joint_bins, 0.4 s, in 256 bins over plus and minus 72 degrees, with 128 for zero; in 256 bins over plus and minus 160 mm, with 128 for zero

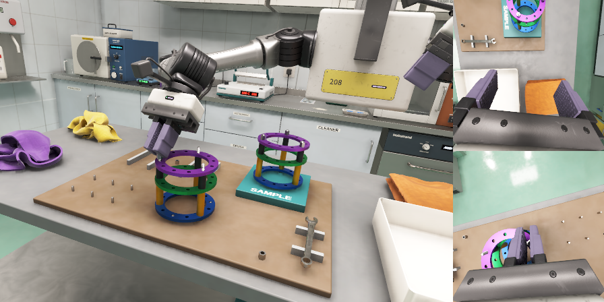R joints 64 54 -63 98 -132 69 48, 642 -352 141, 63 -6 -78, -9 -100 0, 9. L joints 76 31 -52 115 -80 97 -18, 435 64 295, -7 -45 -89, -98 19 -2, 94. Torso joints 338. Camera 1055 -87 317, -89 -29 -34, -34 94 8

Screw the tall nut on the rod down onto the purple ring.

128 128 128 128 128 128 128 55 128 128 128 128 128 128 128 255 128
